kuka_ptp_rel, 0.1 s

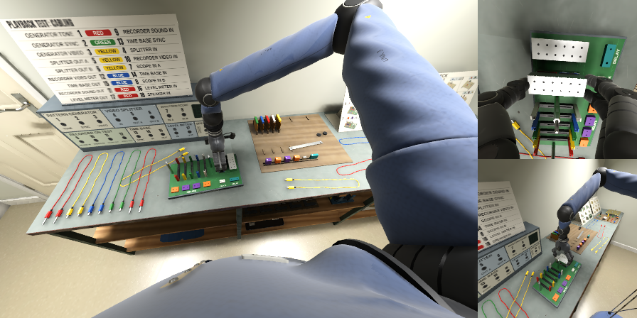R joints 101 17 -114 113 -67 2 -1, 637 26 78, 0 0 -100, -100 -8 0, 98, tips 0 -61 176, 15 59 178, -15 59 178. Torso joints 704. Base. Head -7 52. Camera 132 -13 713, 61 -7 -79, -12 -99 0

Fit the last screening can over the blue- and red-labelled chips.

PTP_REL {A1 -0.07, A2 0.02, A3 -0.05, A4 -0.01, A5 0.03, A6 -0.08, A7 -0.04}
GRIP(82.7)
